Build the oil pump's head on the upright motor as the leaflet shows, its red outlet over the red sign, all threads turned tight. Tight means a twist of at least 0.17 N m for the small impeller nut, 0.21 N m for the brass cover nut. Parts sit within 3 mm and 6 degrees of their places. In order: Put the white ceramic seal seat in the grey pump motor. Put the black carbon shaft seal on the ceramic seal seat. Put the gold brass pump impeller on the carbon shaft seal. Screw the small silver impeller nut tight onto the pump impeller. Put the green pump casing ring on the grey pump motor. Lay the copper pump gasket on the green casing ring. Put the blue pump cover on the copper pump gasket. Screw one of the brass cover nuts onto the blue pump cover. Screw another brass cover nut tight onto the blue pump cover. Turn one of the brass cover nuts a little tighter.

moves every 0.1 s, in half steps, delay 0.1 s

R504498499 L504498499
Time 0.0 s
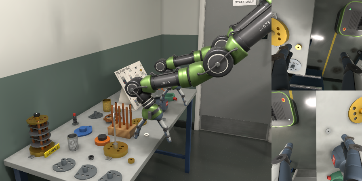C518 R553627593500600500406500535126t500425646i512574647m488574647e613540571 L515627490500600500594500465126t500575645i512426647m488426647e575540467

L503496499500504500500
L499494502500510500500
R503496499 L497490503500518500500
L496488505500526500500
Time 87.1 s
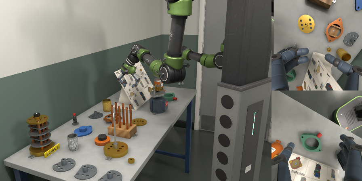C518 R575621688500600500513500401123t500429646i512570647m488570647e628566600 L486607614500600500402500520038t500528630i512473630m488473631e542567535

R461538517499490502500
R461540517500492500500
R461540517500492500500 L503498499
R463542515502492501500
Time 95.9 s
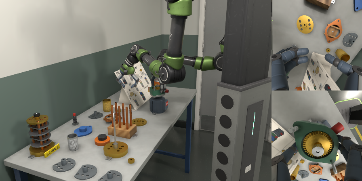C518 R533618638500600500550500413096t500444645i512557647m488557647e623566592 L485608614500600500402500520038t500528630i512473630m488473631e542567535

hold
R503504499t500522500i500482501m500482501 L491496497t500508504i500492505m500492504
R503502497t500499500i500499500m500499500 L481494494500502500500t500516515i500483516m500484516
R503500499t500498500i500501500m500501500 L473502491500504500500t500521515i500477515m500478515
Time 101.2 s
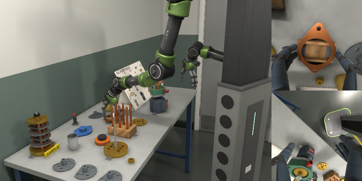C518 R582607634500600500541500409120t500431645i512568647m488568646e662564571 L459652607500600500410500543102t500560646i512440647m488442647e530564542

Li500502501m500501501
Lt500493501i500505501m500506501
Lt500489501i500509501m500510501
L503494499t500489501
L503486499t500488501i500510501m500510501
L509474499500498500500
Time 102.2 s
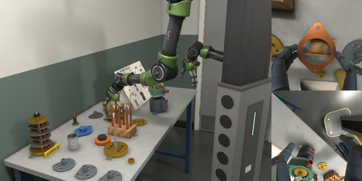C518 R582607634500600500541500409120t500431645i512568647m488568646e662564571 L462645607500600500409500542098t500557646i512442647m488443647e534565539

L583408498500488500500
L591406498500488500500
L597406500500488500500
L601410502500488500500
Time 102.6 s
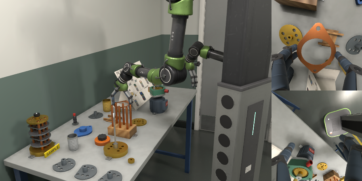C518 R582607634500600500541500409120t500431645i512568647m488568646e662564571 L477629607500600500407500536098t500557646i512442647m488443647e542567531

L604414505501488498500
L606416505501490498500
L608420506499490497500
L610422511499490497500
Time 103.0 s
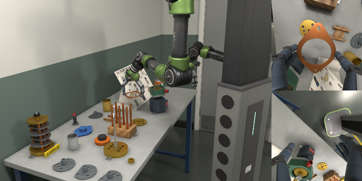C518 R582607634500600500541500409120t500431645i512568647m488568646e662564571 L495614607499600501404499529098t500557646i512442647m488443647e547568524

L612428518499492497500
L613440533
L609456553500502500500
L600478575500510500500
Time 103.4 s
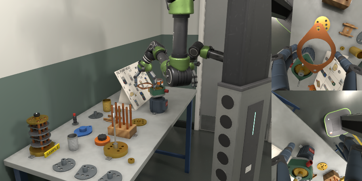C518 R582607634500600500541500409120t500431645i512568647m488568646e661564571 L514602611500600500403500525098t500557646i512442647m488443647e548568524

L585498593499518497500
L568512600499522497500
L553520595501524498500
L539520578501520498500
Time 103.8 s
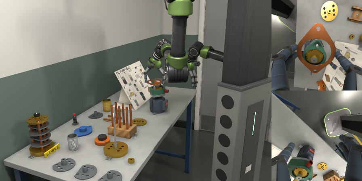C518 R582607634500600500541500409120t500431645i512568647m488568646e661564571 L529602628500600499406500535098t500557646i512442647m488443647e547567536

L526514557503516499500
L516508535
L508502515502504501500
hold
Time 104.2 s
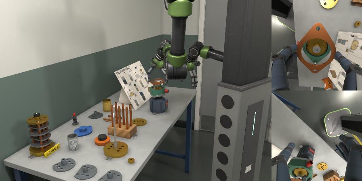C518 R582607634500600500541500409120t500431645i512568647m488568646e662564571 L533605638500600500410500543098t500557646i512442647m488443647e548565545

hold
hold
L499512497501502498500
L497526497
L497540497500502500500
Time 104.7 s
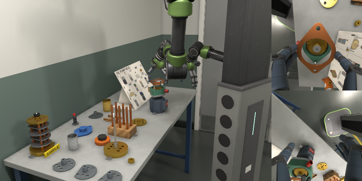C518 R582607634500600500541500409120t500431645i512568647m488568646e662564571 L533605638500600500410500543098t500557646i512442647m488443647e548565545

L499544497
L499538497
L501526498
L501514498
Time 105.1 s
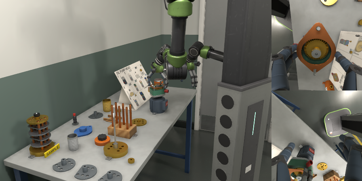C518 R582607634500600500541500409120t500431645i512568647m488568646e662564571 L533612638500600500410500544098t500557646i512443647m488443647e548565544

hold
hold
hold
Lt500494501i500504501m500505501
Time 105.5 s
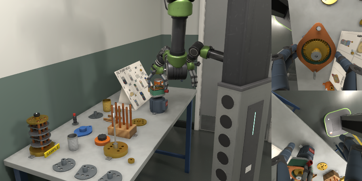C518 R582607634500600500541500409120t500431645i512568647m488568646e662564571 L533614638500600500410500544098t500557646i512443647m488443647e548565544

Lt500499500i500500501m500501500
Lt500502500i500499500m500499500
L501498498t500503500i500498500m500497500
L501486498t500504500i500497500m500496500
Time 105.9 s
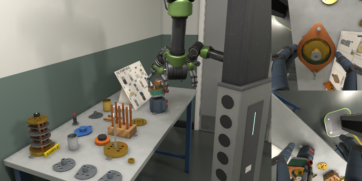C518 R582608634500600500541500409120t500431645i512568647m488568646e662564571 L533614638500600500410500544101t500559645i512441647m488441647e548565544

L501474496t500508500i500492500m500492500
L501460498m500494500
L501454498t500505500
L499456497
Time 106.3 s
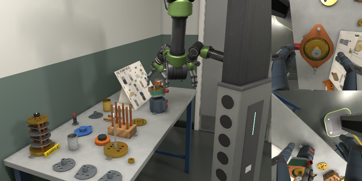C518 R582607634500600500541500409120t500431645i512568647m488568646e662564571 L533610638500600500410500544117t500567645i512433647m488433647e548565544

L499466497
L499480497
hold
hold
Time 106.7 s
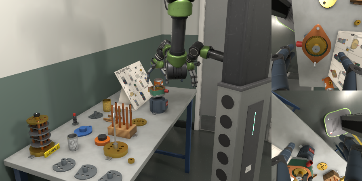C518 R582607634500600500541500409120t500431645i512568647m488568646e662564571 L533604638500600500410500544118t500568645i512433647m488433647e548565545

hold
L490494484500498500500t500496500i500503500m500504500
L478490470500496500500t500488500i500511500m500511500
L459482451500490500500t500488500m500511500
L443478435500488500500t500489500i500510500m500511500
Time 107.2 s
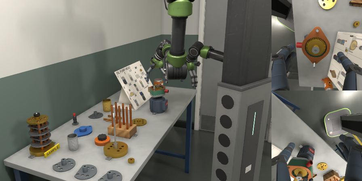C518 R582607634499600500541500409120t500431645i512568647m488568646e662564571 L531604636500600500410500543109t500563646i512437647m488438647e548565544

L425478421500484500500t500488500i500510500m500511500
L411484414500484500500t500488499i500511500m500511500
L397494416500482500500t500489494i500510498m500511495
L390506424500484500500t500488488i500511493m500511490
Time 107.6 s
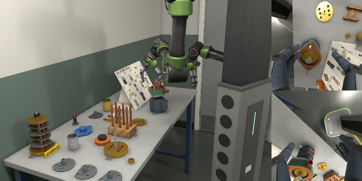C518 R582607634499600500541500409120t500431645i512568647m488568646e662564571 L519600624501600500406501535080t500548645i512450647m488452647e546567535

L386516431499484502500t500491488i500512488m500512486
L383524438499486502500t500495493i500507491m500504493
L383528440499486502500t500497495i500504493m500503494
L382530442499486502500t500499500i500499501m500500499
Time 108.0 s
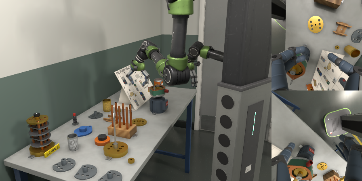C518 R582607634500600500541500409120t500431645i512568647m488568646e661564571 L499602611501600500403501526053t500536633i512465637m488466635e546567529

L382532442499486502500t500496499i500502501m500503499
L382534444499486502500t500499499i500501499m500501500
L382536444501488503500t500496498i500504497m500503499
L383538447501488503500t500494498i500505498m500504499
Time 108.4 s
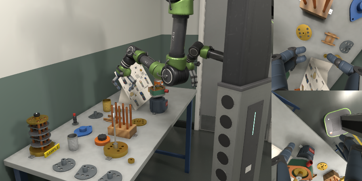C518 R582607634500600500541500409120t500431645i512568647m488568646e661564571 L478608601501600500402501518049t500533632i512466636m488467633e544567529

L383540447499488502500t500502500i500500497m500499499
L385542447499488502500
L385546445499490502500
L390552445499492502500m500499500
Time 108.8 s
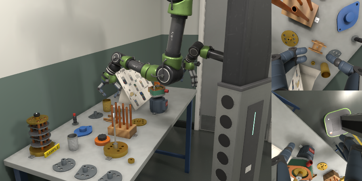C518 R582607634500600500541500409120t500431645i512568647m488568646e662564571 L456616592501600500401501510047t500532631i512468632m488468632e537566533

L395560440
L402566438
L412572435501498503500
L418576435
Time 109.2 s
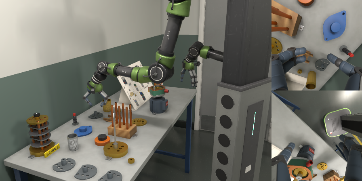C518 R582607634500600500541500409120t500431645i512568647m488568646e662564571 L437626582501600500400501507050t500534631i512467632m488467632e528564536

L430572439501500503500
L442564445499502502500
L459548457
L472532470499502502500
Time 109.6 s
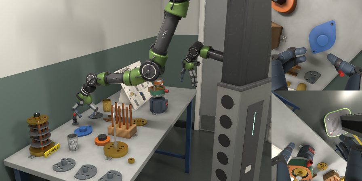C518 R582607634500600500541500409120t500431645i512568647m488568646e662564571 L424639571501600501400501507050t500534631i512467632m488467632e518562536

L485516482
hold
hold
L502498501
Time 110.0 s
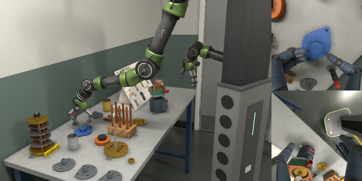C518 R582607634500600500541500409120t500431645i512568647m488568646e662564571 L420644567500600500400500507050t500534631i512467632m488467632e514560536

hold
L502500501
L503512499
L503528499
L503542497
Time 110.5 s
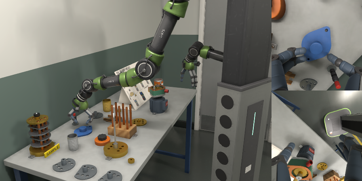C518 R582607634500600500541500409120t500431645i512568647m488568646e662564571 L420645567500600500400500507050t500534631i512467632m488467632e513560537

L503548499
L503542499
L503530499
L503516499
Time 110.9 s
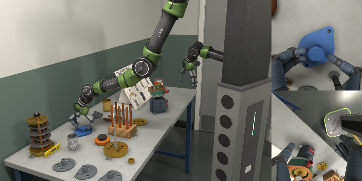C518 R582607634500600500541500409120t500431645i512568647m488568646e662564571 L420653567500600500400500507050t500534631i512467632m488467632e509558538

hold
hold
hold
Lt500496499i500504499m500504499
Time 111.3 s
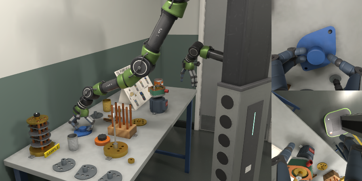C518 R582607634500600500541500409120t500431645i512568647m488568646e662564571 L420655567500600500400500507050t500534631i512467632m488467632e508557539

Lt500495499i500505499m500505499
hold
Lt500497499i500506499m500504499
Lt500494499m500506499
Li500501500
